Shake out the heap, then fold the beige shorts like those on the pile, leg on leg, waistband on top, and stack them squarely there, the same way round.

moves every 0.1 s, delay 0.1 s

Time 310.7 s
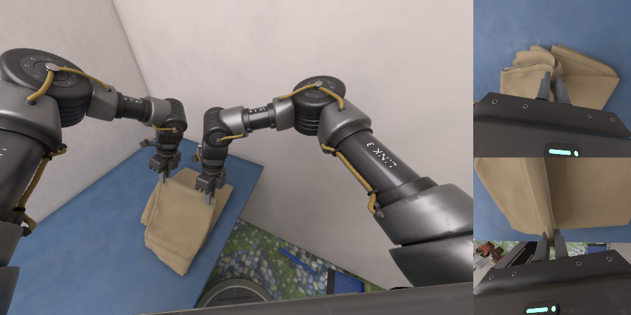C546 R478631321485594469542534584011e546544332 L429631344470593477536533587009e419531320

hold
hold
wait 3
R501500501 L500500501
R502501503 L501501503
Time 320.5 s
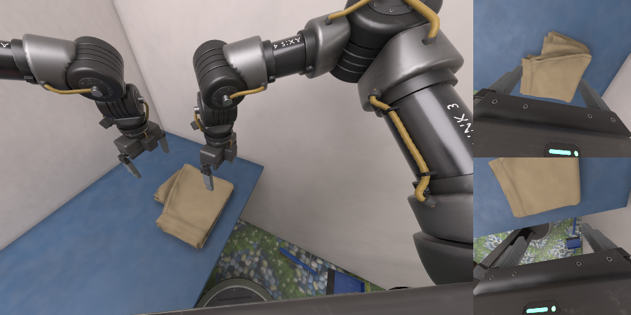C546 R490597325498600496544504590110e552510323 L433597336495600503544499590110e390508298

R499488480502500499500 L493487472498500497500
R499491485 L494490479498500498500
R499493490501499499500 L496493485498500498500
R500496494 L498496491
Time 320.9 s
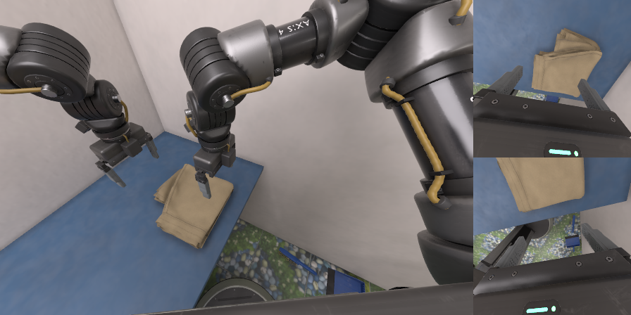C546 R490592317499600499544501590110e550505320 L430592325499600501544500590110e383504289

R500498497
hold
L500500500
hold
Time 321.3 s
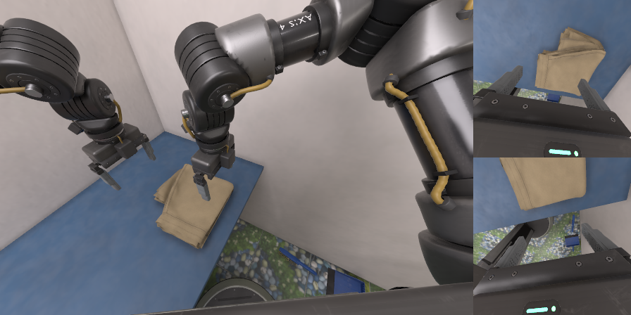C546 R490591315500600500543500590110e550504319 L430591322500600500544500590110e381504288

hold
hold
hold
hold
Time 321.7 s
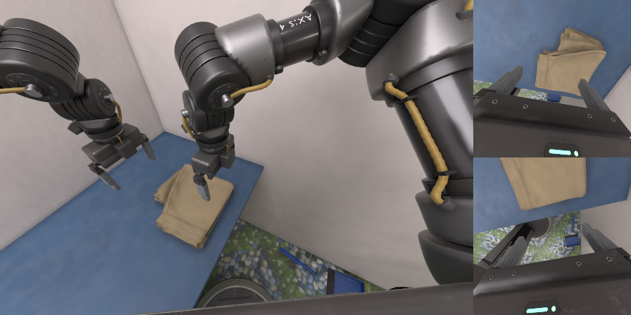C546 R490591315500600500543500590110e550504319 L429591322500600500544500590110e381504288

hold
hold
hold
hold
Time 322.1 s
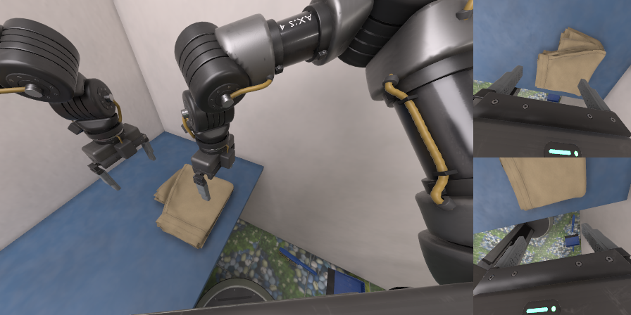C546 R490591315500600499543500590110e550504319 L429591322500600500544500590110e381504288

hold
hold
hold
hold
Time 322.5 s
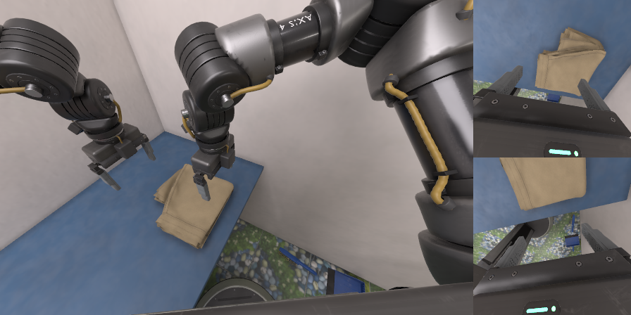C546 R490591315500600499543500590110e550504319 L429591322500600500544500590110e381504288

done
